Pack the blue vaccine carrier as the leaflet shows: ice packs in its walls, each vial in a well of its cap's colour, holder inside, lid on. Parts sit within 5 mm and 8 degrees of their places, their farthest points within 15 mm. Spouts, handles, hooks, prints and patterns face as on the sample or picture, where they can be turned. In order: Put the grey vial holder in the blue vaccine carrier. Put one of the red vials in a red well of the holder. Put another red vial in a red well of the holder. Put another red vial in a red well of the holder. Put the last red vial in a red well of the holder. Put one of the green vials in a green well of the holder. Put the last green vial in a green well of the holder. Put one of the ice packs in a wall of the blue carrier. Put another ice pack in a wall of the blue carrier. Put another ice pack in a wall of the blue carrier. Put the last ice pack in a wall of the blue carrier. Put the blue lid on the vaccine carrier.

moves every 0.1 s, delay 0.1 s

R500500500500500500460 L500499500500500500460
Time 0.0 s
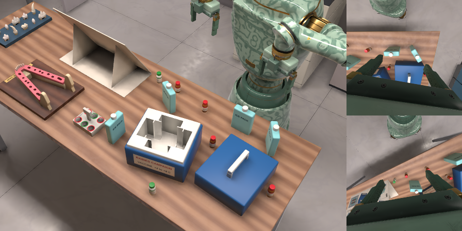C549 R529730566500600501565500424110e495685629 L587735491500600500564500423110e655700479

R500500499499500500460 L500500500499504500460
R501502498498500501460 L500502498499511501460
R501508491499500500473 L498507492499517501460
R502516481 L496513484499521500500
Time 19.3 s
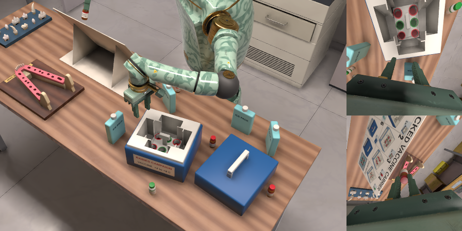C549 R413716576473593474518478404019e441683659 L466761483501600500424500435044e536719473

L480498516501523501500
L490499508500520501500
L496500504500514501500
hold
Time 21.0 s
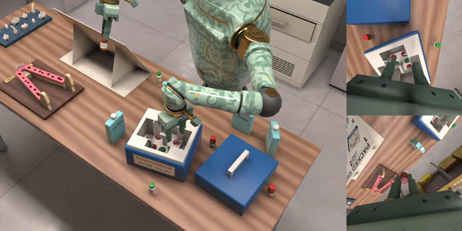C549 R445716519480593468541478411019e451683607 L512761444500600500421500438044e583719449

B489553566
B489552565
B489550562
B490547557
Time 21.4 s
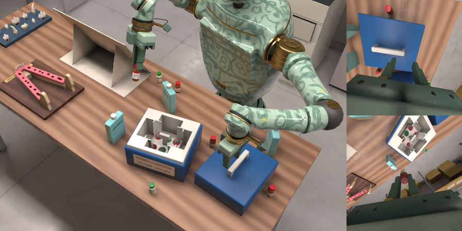C549 R478716481486593465557478421019e467683569 L558761421500600500435500424044e626719439

B491542551
B492536544
B494529536
B496521527
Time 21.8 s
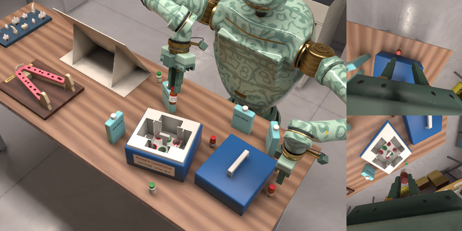C549 R506716459491593464567479429019e483683544 L593761410500600500445500416044e658719437

B498513516
B499506506
hold
hold
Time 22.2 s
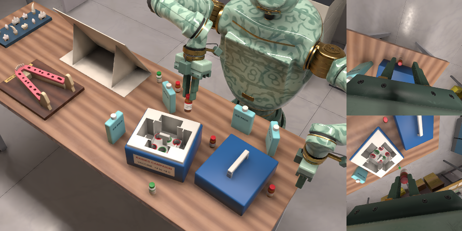C549 R511716455492593463569478431019e487683540 L600761408500600500448500415044e665719438

hold
hold
R499501501
R496503502501500500500
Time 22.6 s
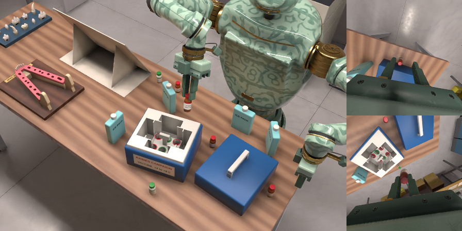C549 R511716455492593463569478431019e486683540 L600761408500600500448500415044e665719438

R490511503503501500500
R483520505506501500500
R471532507509501500500
R462542510512501499500
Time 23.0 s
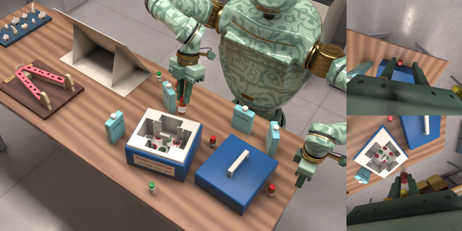C549 R504724457492595471568484429019e484687540 L600761408500600500448500415044e665719438

R458548512513501498500
R458549512513501498500
R462549511513501497500
R469548510512501496500
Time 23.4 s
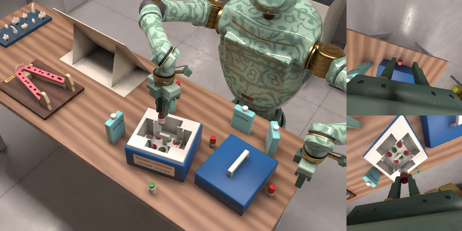C549 R486745461496599490567495426019e479696539 L600761409500600500448500415044e665719438

R480539507510500497500
R490527504506500498500
R497514502503500499500
R500506501
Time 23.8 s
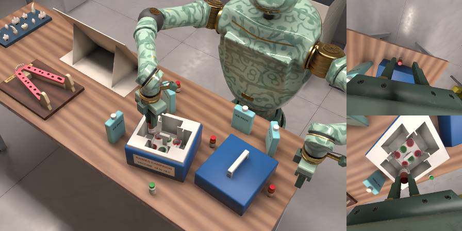C549 R480758463500600500567500425019e479703536 L600761408500600500448500415044e665719438

hold
hold
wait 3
R500501500
R501505499499500499500
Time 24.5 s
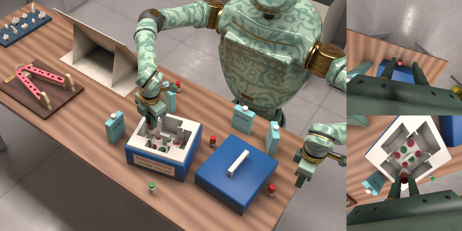C549 R480758463500600500567500425019e479703535 L600761408500600500448500415044e665719438

R502515499
R501525499
R501535499
R500540500
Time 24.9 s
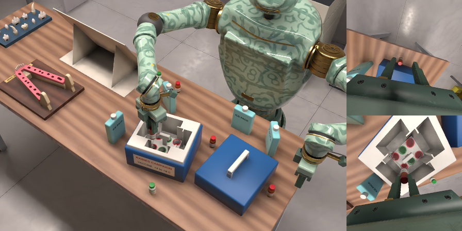C549 R481768462501600500567499426019e477709535 L600761409500600500448500415044e665719438

R500535501
R501525501
R501519501
R501517501
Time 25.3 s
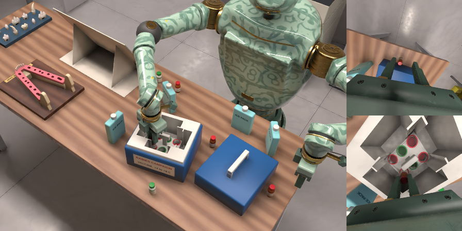C549 R481781462501600499567499425019e476715534 L600761409500600500448500415044e665719438

R500512501
R500505500
R500501500
hold
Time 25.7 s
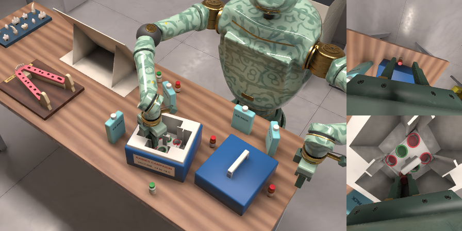C549 R481784462501600499567499425019e476717534 L600761409500600500448500415044e665719438

hold
R500500501500500500510
R500500501500500500506
hold
hold
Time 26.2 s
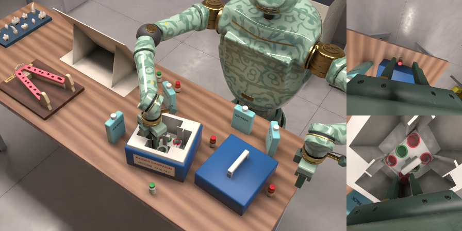C549 R481784462501600499567499425025e476717534 L600761408500600500448500415044e665719438

R501498500
R501497500
R500490500
R500479501
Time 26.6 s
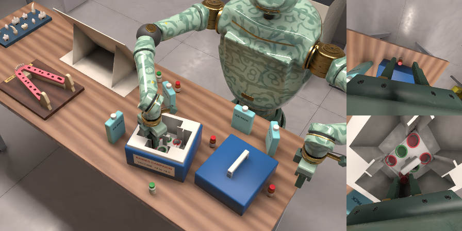C549 R481784462501600499567499425025e476716534 L600761408500600500448500415044e665719438

R501470501500501500500
R503466501500503500500
R514470503500508501519
R531477506500514502500
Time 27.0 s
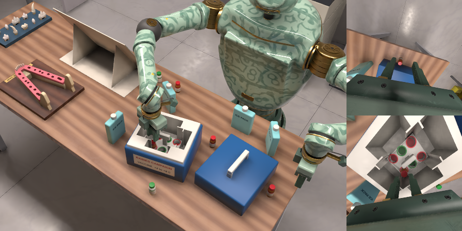C549 R482771462500600499564499423025e477709535 L600761408500600500448500415044e665719438

R547485509501519502500
R557490511501523503500
R563495512500526503500
R565499512499528503500e513499485
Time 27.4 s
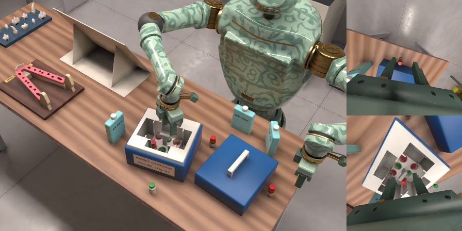C549 R502766467496600501539502408044e480704533 L600761408500600500448500415044e665719438

R564506513500529503500e516506480
R562514513500528503500
R554524511499526504500
R542534509498525504500
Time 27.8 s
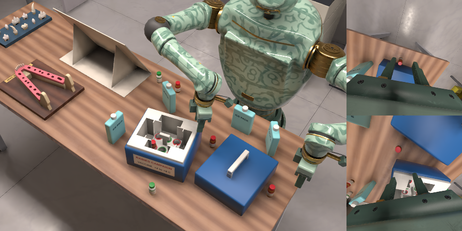C549 R528770472490600503499503400044e488708524 L600761408500600500448500415044e665719438

R527537506498521503500
R513532503499517502500
R504521502499511501500
R501511501499505500500
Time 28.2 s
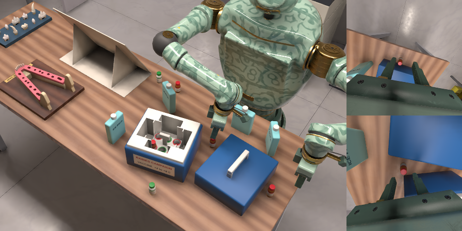C549 R538784474486599505471500404044e492717519 L600761408500600500448500415044e665719438

R500504501
hold
hold
R500499500
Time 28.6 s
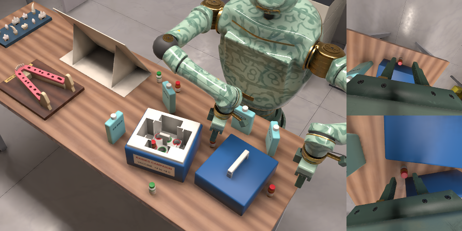C549 R538786474487599504469500405044e492718519 L600761408500600500448500415044e665719438

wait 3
R500502501
R500505501
R499511501
R498515501501500500500
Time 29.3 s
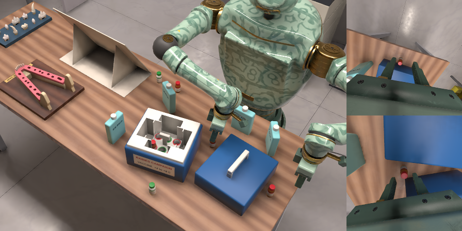C549 R538787474487599504469500405044e492719519 L600761408500600500448500415044e665719438

R498513501
R500507501
hold
hold
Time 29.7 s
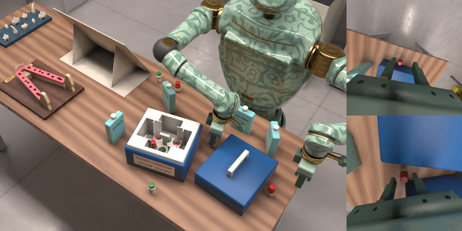C549 R537792474487599505469501405044e492721518 L600761408500600500448500415044e665719438

R500499500499500500471
hold
R500499500500500500500
hold
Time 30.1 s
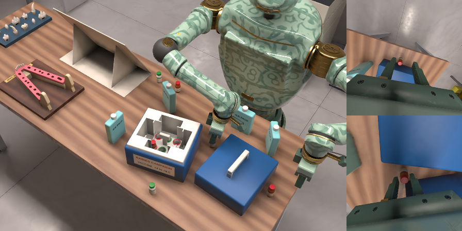C549 R537792474487599504469500405019e492721518 L600761408500600500448500415044e665719438

hold
R500500501500500500495
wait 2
R500498500 L499500501
R500495500 L498502502
R500485500500502500500 L494508506
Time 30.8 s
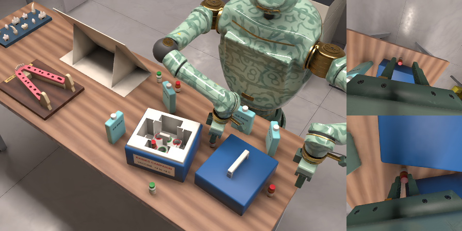C549 R537792474487599505469500405019e492721518 L600761409500600500448500415044e665719437

R500474501500505500500 L488514510
R500458501499511499500 L479524515
R498445501499516499500 L473533520
R492438501500520499500e497470509 L473539520
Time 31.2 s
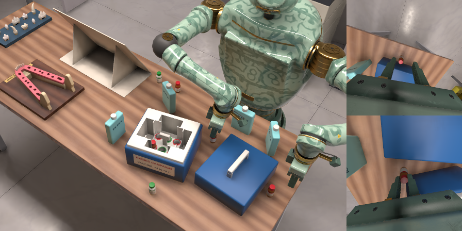C549 R537778474488599505458499409019e491711520 L593769413500600500448500415044e660723436

R486439501500523499500 L478539517
R477449500498525499500 L487532511
R468461500496526500500 L494522505
R456478501496526500500 L499511502
